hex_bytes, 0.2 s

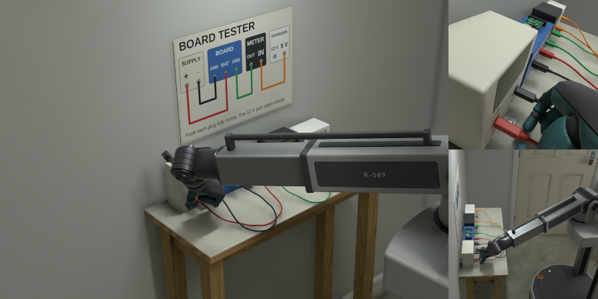R -110 1008 1635, -30 93 20, 76 11 65, 1, tips 16 32 104, 18 62 104, 7 33 72, -8 29 66, -18 31 58. Base. Camera 1041, -2 46 89, 100 4 0

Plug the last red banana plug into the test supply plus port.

7F28007F7800800800FE58008008008008008008007EA8517FE80C85B7FD7FF83D800800800
